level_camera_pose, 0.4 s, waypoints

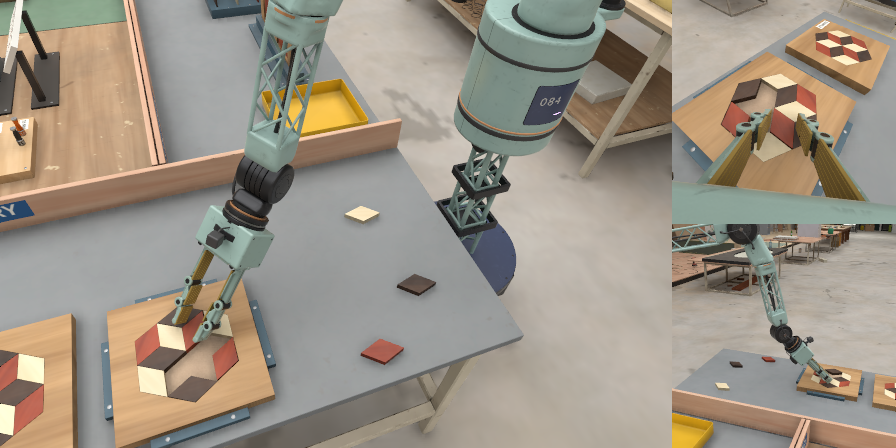R -252 873 469, -43 72 -54, -78 0 62, 51. Base. Camera 928, 4 76 65, 100 -5 0
R437718367457572446422500562051 B500500500

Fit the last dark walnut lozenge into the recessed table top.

R441713368457572446422500562070
